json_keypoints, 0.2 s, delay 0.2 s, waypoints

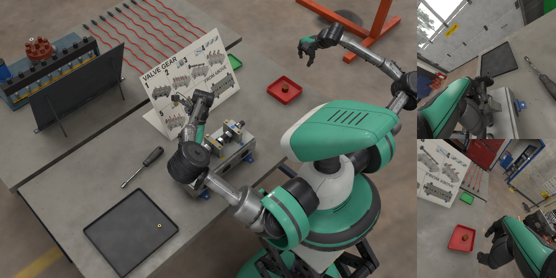R 472 -399 251, 0 0 -100, 97 -25 0, 23, tips 15 21 125, 15 73 125, 6 44 74, -10 40 66, -21 39 59. L 480 196 153, 0 0 -100, 40 -92 0, 0, tips 17 -36 105, 18 -57 108, 7 -44 69, -10 -40 61, -21 -40 55. Base. Camera -263 698 1404, 47 -38 -80, -65 -76 -2
{"right": {"points": [472.1, -399.0, 370.6, 451.2, -393.8, 250.6, 492.6, -404.6, 250.5], "thumb": [14.9, 20.6, 124.7], "index": [15.0, 73.2, 125.1], "middle": [5.8, 43.5, 74.3], "ring": [-9.6, 40.2, 65.6], "little": [-21.3, 38.9, 59.4]}, "left": {"points": [479.9, 195.5, 273.0, 483.7, 186.5, 153.0, 475.7, 204.8, 153.1], "thumb": [17.5, -36.2, 105.4], "index": [18.4, -57.2, 107.6], "middle": [6.5, -43.6, 69.4], "ring": [-10.1, -40.1, 61.5], "little": [-21.2, -40.4, 55.5]}, "base": [0.0, 0.0, 0.000]}

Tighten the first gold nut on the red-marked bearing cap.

{"right": {"points": [472.6, -397.9, 370.2, 451.5, -392.9, 250.2, 493.4, -403.8, 250.3], "thumb": [15.0, 20.6, 124.7], "index": [14.7, 73.7, 124.8], "middle": [6.7, 43.7, 73.6], "ring": [-9.7, 40.2, 65.1], "little": [-20.7, 39.2, 59.6]}, "left": {"points": [481.1, 197.7, 273.7, 478.3, 187.9, 153.7, 483.1, 208.0, 153.7], "thumb": [18.5, -45.2, 101.4], "index": [20.4, -47.2, 101.6], "middle": [6.6, -43.6, 64.6], "ring": [-10.0, -41.1, 57.1], "little": [-21.2, -40.7, 52.1]}, "base": [-0.1, 0.1, 0.000]}
